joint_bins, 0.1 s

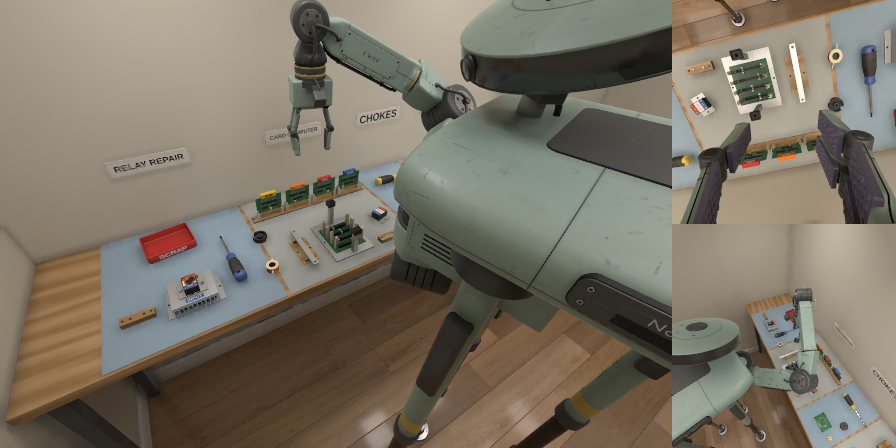R joints 67 115 -52 104 -52 115 -97, 582 -35 314, 0 1 -100, 47 88 1, 63. Torso joints 593. Base. Camera 66 419 637, 53 -56 -64, -71 -70 3

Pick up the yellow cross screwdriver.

139 124 125 127 123 127 129 119 128 128 128 128
